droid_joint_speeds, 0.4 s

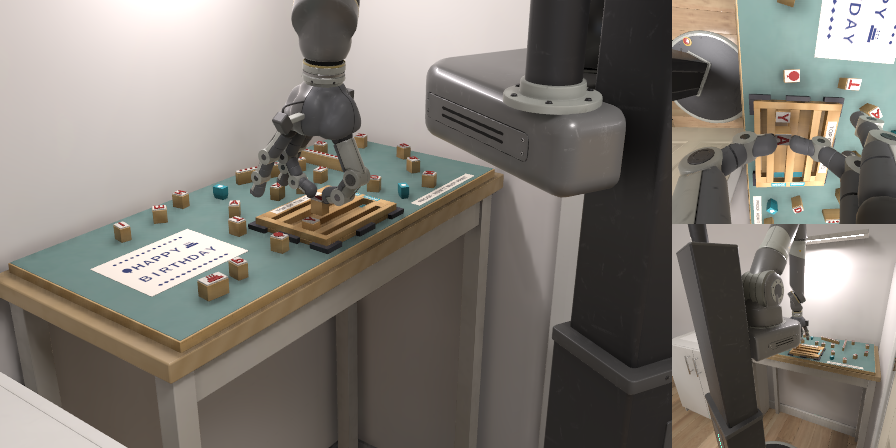R joints -21 34 10 134 -38 11 34, 396 198 937, 6 4 -100, 89 45 7, 14, tips 0 -21 158, 30 95 176, 0 17 161, -30 95 176. Torso joints 902. Base. Camera -675 661 1387, 84 -38 -39, -42 -91 -1

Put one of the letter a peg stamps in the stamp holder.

[-0.62, 0.03, -0.61, 0.15, -0.19, -0.59, 0.65, 1.00, 0.000, 0.000, 0.000, 0.000, 0.000, 0.000, 0.000, 0.000, 0.000, 0.000, 0.000, 0.000, 0.002, 0.000, 0.000, 0.000]
